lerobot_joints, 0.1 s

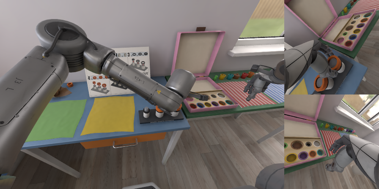R joints 115 122 -112 114 -110 72 -118, 442 -581 907, 0 0 -100, 71 -71 0, 50, tips 13 17 134, 25 84 135, 7 84 135, -11 44 71. L joints 108 14 -93 112 57 -68 105, 479 -241 845, -1 -1 -100, -88 47 0, 56, tips 13 -14 134, 25 -87 136, 6 -87 135, -11 -43 71. Torso joints 544. Base. Head -8 42. Camera 136 -15 1250, 74 -10 -67, -14 -99 0
{"right_j1.pos": 114.8, "right_j2.pos": 121.9, "right_j3.pos": -112.0, "right_j4.pos": 114.3, "right_j5.pos": -109.8, "right_j6.pos": 71.6, "right_j7.pos": -118.5, "right_grip.pos": 49, "right_thumb_x.pos": 13.1, "right_thumb_y.pos": 17.3, "right_thumb_z.pos": 133.8, "right_index_x.pos": 25.4, "right_index_y.pos": 83.9, "right_index_z.pos": 135.3, "right_middle_x.pos": 6.9, "right_middle_y.pos": 83.8, "right_middle_z.pos": 135.1, "right_ring_x.pos": -10.5, "right_ring_y.pos": 43.6, "right_ring_z.pos": 70.9, "left_j1.pos": 108.0, "left_j2.pos": 14.4, "left_j3.pos": -93.4, "left_j4.pos": 112.5, "left_j5.pos": 56.9, "left_j6.pos": -67.5, "left_j7.pos": 105.5, "left_grip.pos": 54, "left_thumb_x.pos": 12.7, "left_thumb_y.pos": -14.4, "left_thumb_z.pos": 133.9, "left_index_x.pos": 25.4, "left_index_y.pos": -86.9, "left_index_z.pos": 135.8, "left_middle_x.pos": 6.5, "left_middle_y.pos": -87.3, "left_middle_z.pos": 135.2, "left_ring_x.pos": -11.0, "left_ring_y.pos": -43.3, "left_ring_z.pos": 71.0, "t1.pos": 544.1, "forward.pos": 0.0, "left.pos": 0.0, "turn_left.pos": 0.0, "pan.pos": -8.0, "tilt.pos": 41.9}

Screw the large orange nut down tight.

{"right_j1.pos": 114.8, "right_j2.pos": 121.8, "right_j3.pos": -112.1, "right_j4.pos": 114.3, "right_j5.pos": -109.9, "right_j6.pos": 71.5, "right_j7.pos": -118.4, "right_grip.pos": 49, "right_thumb_x.pos": 13.3, "right_thumb_y.pos": 16.6, "right_thumb_z.pos": 133.8, "right_index_x.pos": 25.4, "right_index_y.pos": 83.8, "right_index_z.pos": 135.3, "right_middle_x.pos": 7.5, "right_middle_y.pos": 84.3, "right_middle_z.pos": 135.3, "right_ring_x.pos": -10.5, "right_ring_y.pos": 43.6, "right_ring_z.pos": 70.6, "left_j1.pos": 110.8, "left_j2.pos": 7.7, "left_j3.pos": -91.5, "left_j4.pos": 107.5, "left_j5.pos": 67.0, "left_j6.pos": -82.8, "left_j7.pos": 125.2, "left_grip.pos": 54, "left_thumb_x.pos": 12.5, "left_thumb_y.pos": -14.6, "left_thumb_z.pos": 133.9, "left_index_x.pos": 25.3, "left_index_y.pos": -86.7, "left_index_z.pos": 135.8, "left_middle_x.pos": 6.5, "left_middle_y.pos": -87.1, "left_middle_z.pos": 135.2, "left_ring_x.pos": -11.0, "left_ring_y.pos": -43.3, "left_ring_z.pos": 71.1, "t1.pos": 544.9, "forward.pos": 0.0, "left.pos": 0.0, "turn_left.pos": 0.0, "pan.pos": -7.8, "tilt.pos": 41.8}
